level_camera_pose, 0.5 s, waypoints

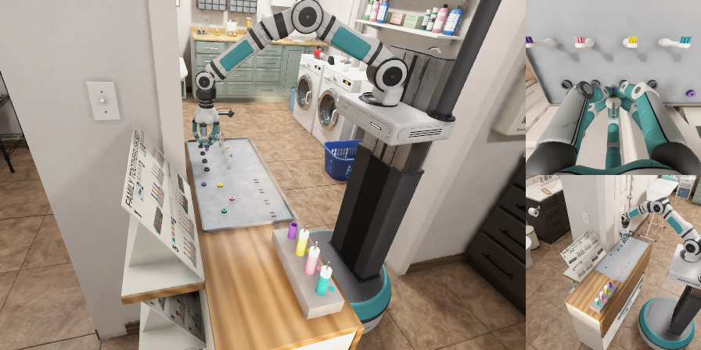R -185 545 1103, 0 100 0, -60 -1 -80, 17, tips 0 -16 146, 15 -5 146, 10 13 147, -10 14 146, -16 -5 146. Base. Camera 632, 5 53 85, 100 -9 0
R454636526500600500440499420017t500500500i500500500m500500500r500500500l500500500 B500500500

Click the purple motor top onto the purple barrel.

R481629484500600500440500420016t500525483i469510475m478471471r521471472l534511473
